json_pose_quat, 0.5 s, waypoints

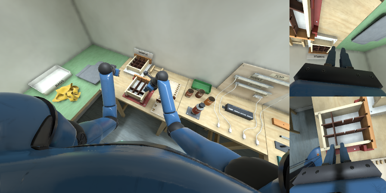R 546 88 139, 15 45 -88, 95 -31 0, 18. L 610 344 209, 63 15 -76, 0 98 19, 18. Base. Camera 97 13 771, 51 10 -85, 19 -98 0
{"right": {"position": [0.546, 0.088, 0.139], "rotation": [0.143, -0.784, -0.570, -0.200], "gripper": 0.018}, "left": {"position": [0.610, 0.344, 0.209], "rotation": [0.331, 0.029, 0.939, 0.089], "gripper": 0.018}, "base": [0.000, 0.000, 0.000]}

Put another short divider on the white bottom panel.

{"right": {"position": [0.510, -0.077, 0.091], "rotation": [0.143, -0.780, -0.577, -0.195], "gripper": 0.021}}
